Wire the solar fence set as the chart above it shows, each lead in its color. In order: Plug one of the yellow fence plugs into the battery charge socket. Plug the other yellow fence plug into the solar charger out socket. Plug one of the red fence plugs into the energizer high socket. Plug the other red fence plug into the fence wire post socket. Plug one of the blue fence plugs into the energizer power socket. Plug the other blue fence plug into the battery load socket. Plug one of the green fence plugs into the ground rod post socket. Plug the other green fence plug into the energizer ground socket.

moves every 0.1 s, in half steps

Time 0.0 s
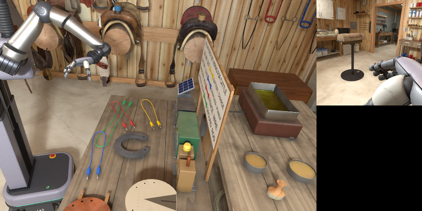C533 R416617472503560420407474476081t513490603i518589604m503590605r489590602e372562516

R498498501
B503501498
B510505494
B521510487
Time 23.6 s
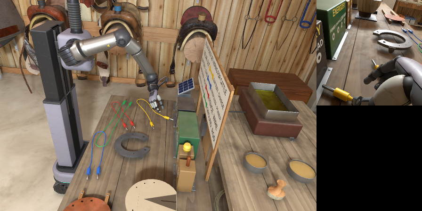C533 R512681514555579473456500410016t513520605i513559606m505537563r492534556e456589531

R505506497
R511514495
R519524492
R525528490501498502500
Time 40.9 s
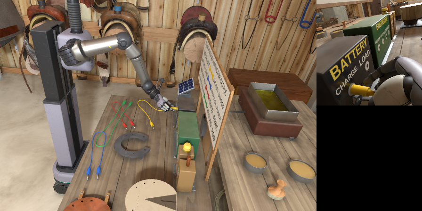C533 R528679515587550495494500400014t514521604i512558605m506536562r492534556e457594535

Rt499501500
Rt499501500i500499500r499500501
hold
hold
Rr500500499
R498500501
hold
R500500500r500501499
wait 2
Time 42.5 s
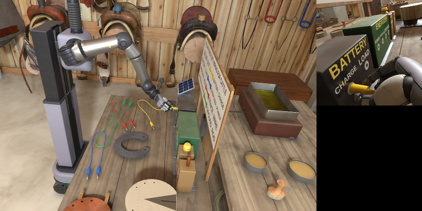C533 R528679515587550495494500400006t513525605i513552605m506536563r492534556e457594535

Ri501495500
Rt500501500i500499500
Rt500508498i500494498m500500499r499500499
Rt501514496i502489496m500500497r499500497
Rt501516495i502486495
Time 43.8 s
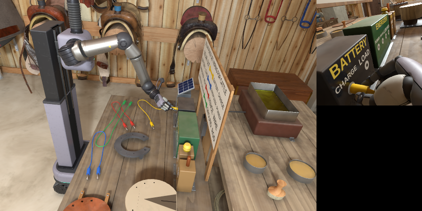C533 R528679515587550495494500400003t512527604i513549605m506537555r491535549e457594535

hold
R501498502t503525489i505477488m500501499r500501499
R504500502t506538479i508465477
R511500502t506541474i509462472
R517500503t507541474m500500499r500500499
R524500503
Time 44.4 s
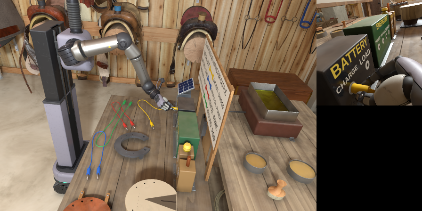C533 R528679515587550495494500400002t512529604i513549605m506538554r491536548e457595535

R528500502t507539475
R529500499
hold
R518500497
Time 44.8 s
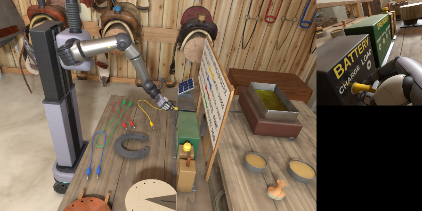C533 R529679516586550494493500400001t510530603i513550605m506538553r491536547e457596535

R510500498
R509500496
hold
hold
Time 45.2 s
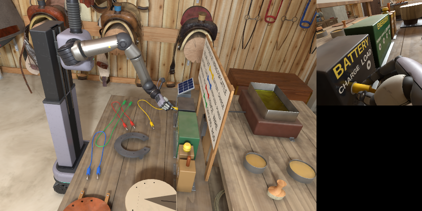C533 R529679515586550495494500400001t511530603i513550605m506538553r491536547e457595535

hold
Rt504522491i505477490
Rt500501500i500499500
Rt500499500i500502500
Rt500498500i500503500
Rt501498499i500504499
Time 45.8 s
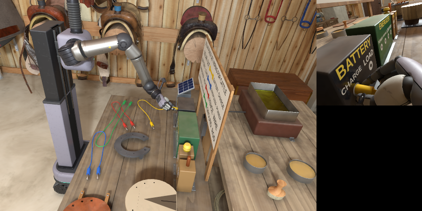C533 R531679515587550495494500400006t510527604i513553605m506538553r491536547e457595535

Rt502493500i500507500m500500502r500499502
Rt502492500m500499504r500499505
Rm500500505r500499507
Rt501497501m499500505r500499508
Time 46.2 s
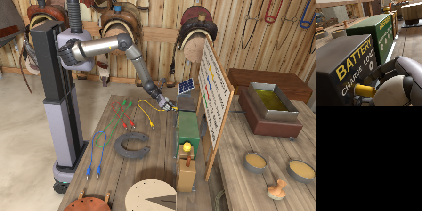C533 R531679515587550495494500400016t512520604i513559605m506537557r491534551e457595535

Rt501500501m499500505r500499509
Rm500499504r500500508
Rm500499504
R498492501m500500503
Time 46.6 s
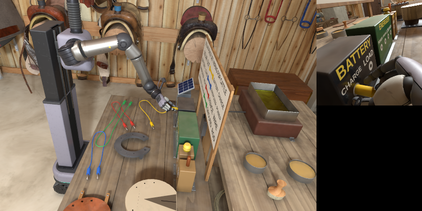C533 R530678515587550495494500400016t512519605i513560605m505536561r491533558e457595535

R493478500m500501503r501501502
R476456497501502502500r501501501
R457432494505504504500m500501500r500501499
R443430491511512509500m500500499r500500497e461412490
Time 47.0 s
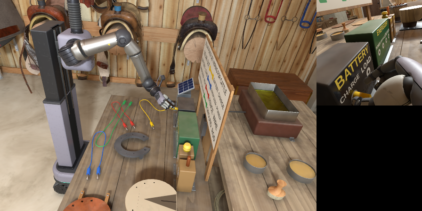C533 R527673515586551494493501400016t513520605i513560605m505537564r492534560e455588535

R440448488520522515500r500500496
R448474485527532520500
R455492485527538525500
R461498486525540529500
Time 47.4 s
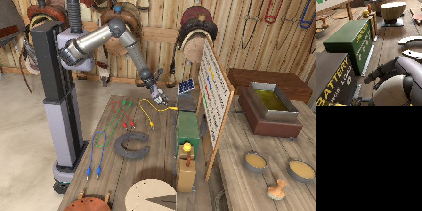C533 R518667512579561489477512404016t513520605i513560605m505537563r492534556e450577530

R464500486520540532500
R465500488517542532500
R465502488513544532500
R465502488510546532500
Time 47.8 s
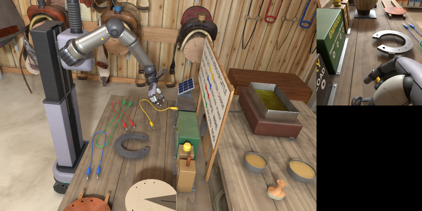C533 R511667509562575478451516414016t513520605i513560605m505537563r492534556e449577524

R465502488507546531500
R465504488505548528500
R465506488503548525500
R466510487502550520500
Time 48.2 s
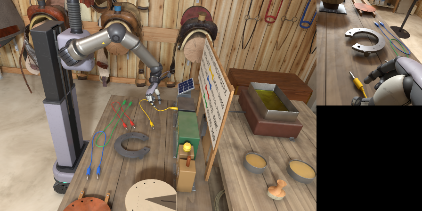C533 R505668506540585467427508432016t513520605i513560605m505537563r492534556e451582520

R465514485500552517500
R467524481499552513500
R468534479499548508500
R477544477498538504500
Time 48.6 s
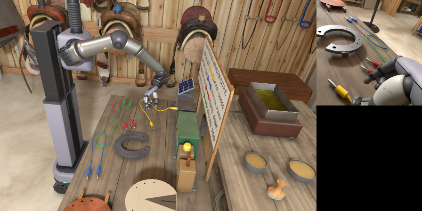C533 R498672503521588458410501457016t513520605i513560605m505537563r492534556e455589519

R485546479498524501500
R494538485
R497522492500504500500
hold
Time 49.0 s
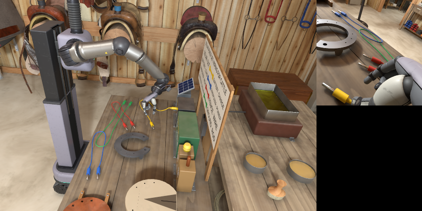C533 R497679499515588456405500467016t513520605i513560605m505537563r492534556e457595517

hold
hold
R500506497
R504514492
R507526485500502500500
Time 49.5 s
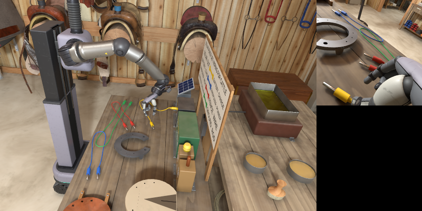C533 R497681499515588456405500467016t513520605i513560605m505537563r492534556e457597517

R509532481
R511536480503504500500
R509534481
R507532485
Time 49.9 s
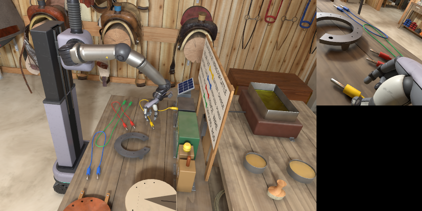C533 R499687495514589456405500469016t513520605i513560605m505537563r492534556e458603516

R502526489
R501520494
R500512497
R500508500
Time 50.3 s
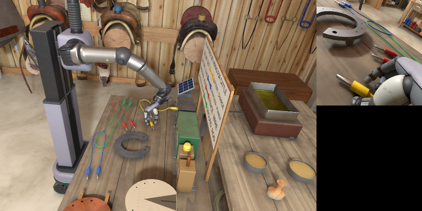C533 R499691493514589457405500469016t513520605i513560605m505537563r492534556e459607516

R498502501
hold
hold
Rt499504500i499496500
R498500501498502501500t499505500
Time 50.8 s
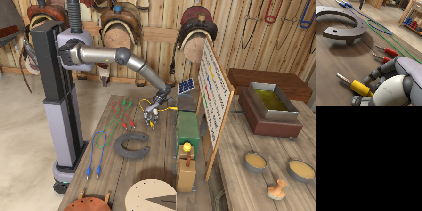C533 R500691494514589456405500469014t513521605i513558606m505537563r492534556e459607516

Ri500495500
Rt500505500i501494500
Rt500505500i501494500
Rt499505500i500494500
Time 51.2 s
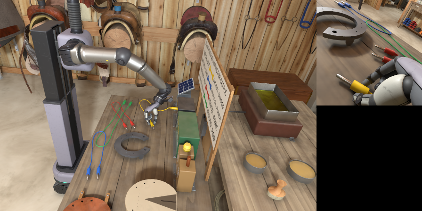C533 R500691494514589456405500470006t514525605i513552606m505537563r492534556e459608516

Rt499506500i500494500
Rt499503499i500498499
Rt499508497i501493497m500500499r500500499
R498498501t500514495i502488495m500500497r500500497
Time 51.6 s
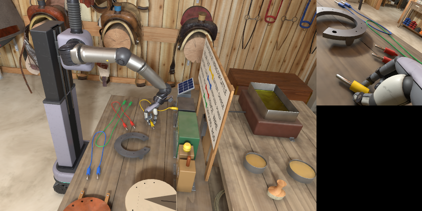C533 R500691494514589456405500470004t514526605i513550605m505537562r492534555e459608516

R498484501t501518494i503485494
R499462506m500500497
R502438520501494494500t500512496i501489496m500500497r499500498e491438509
R505422535499486488500t500507498i500493498r499500498e489420515
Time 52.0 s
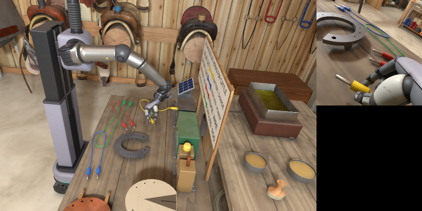C533 R500685495516589456405501468003t513528605i513550605m505537558r492534552e458604516

R507428549496476481500m500500497r500500498
R508442553496466476500r500500498
R509460555497460475500m500500497r500500498
R510470556497456478500i502491497r500501498
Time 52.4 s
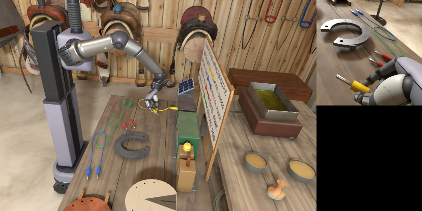C533 R502675504536584460414513450004t513527605i513550605m506537555r491534550e455589520

R511476558496454483500i501492498m500501498
R513480564496452491500t501508497i501492497r500501499
R515484567496452498500r500501499
R518488571495450503500t501507498i501492498
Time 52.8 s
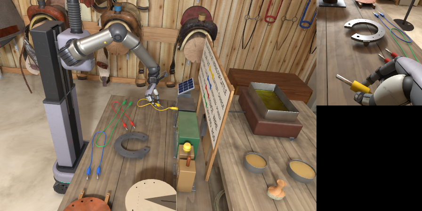C533 R505672515550581470432516428004t513527604i513550605m506538554r491536548e452582526

R518494571492450506500i501493498
R518498571490450507500
R519500572490450507500
R520502571490452507500
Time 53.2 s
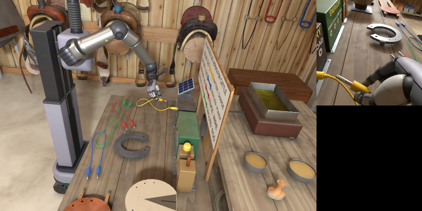C533 R509672527554582482456509410004t513527604i513550605m506538554r491536548e452581532

R522504570491452511500
R525510568491452516500
R530516560493452517500
R536522551494456516500
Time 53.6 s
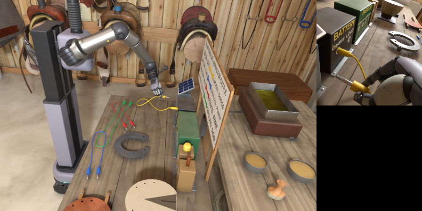C533 R514674539550586492483501401004t513527604i513550605m506538554r491536548e452583538

R537528535496470512500
R534528520500484507500
R523520508
R510508503500498500500
